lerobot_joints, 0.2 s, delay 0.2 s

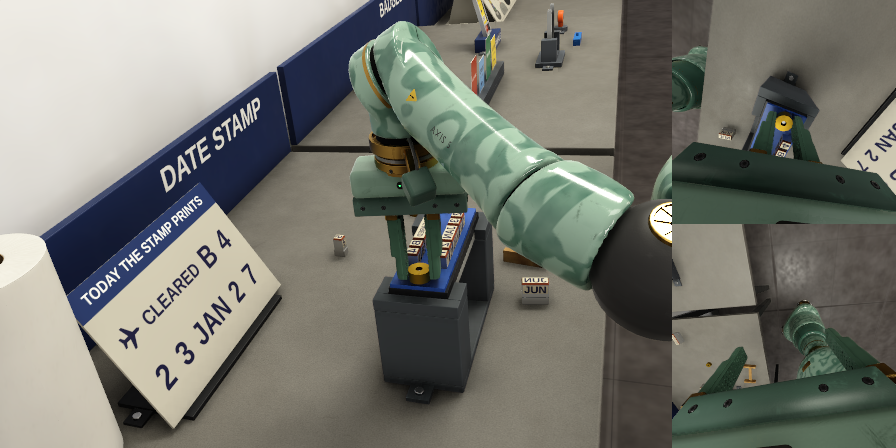R joints 141 39 -105 104 -94 120 -115, 388 -181 363, 0 -1 -100, -71 -71 1, 110. L joints 128 115 -108 121 137 -138 -165, 240 532 148, 0 0 -100, 70 72 0, 23. Torso joints 397. Base. Camera -256 892 535, 78 -42 -47, -54 -83 -14
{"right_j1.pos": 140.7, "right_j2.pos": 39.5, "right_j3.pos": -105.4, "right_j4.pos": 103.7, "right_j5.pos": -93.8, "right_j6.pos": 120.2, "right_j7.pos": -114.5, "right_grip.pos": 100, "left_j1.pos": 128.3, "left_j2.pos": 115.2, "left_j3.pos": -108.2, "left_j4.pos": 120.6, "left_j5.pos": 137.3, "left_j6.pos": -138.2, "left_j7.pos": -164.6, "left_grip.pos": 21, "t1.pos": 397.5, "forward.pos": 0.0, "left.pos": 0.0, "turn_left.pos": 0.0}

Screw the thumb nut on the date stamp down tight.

{"right_j1.pos": 140.6, "right_j2.pos": 39.5, "right_j3.pos": -105.4, "right_j4.pos": 103.7, "right_j5.pos": -93.8, "right_j6.pos": 120.1, "right_j7.pos": -114.4, "right_grip.pos": 100, "left_j1.pos": 130.5, "left_j2.pos": 115.8, "left_j3.pos": -110.1, "left_j4.pos": 120.4, "left_j5.pos": 137.6, "left_j6.pos": -139.4, "left_j7.pos": -168.9, "left_grip.pos": 11, "t1.pos": 398.1, "forward.pos": 0.2, "left.pos": 0.0, "turn_left.pos": 0.0}
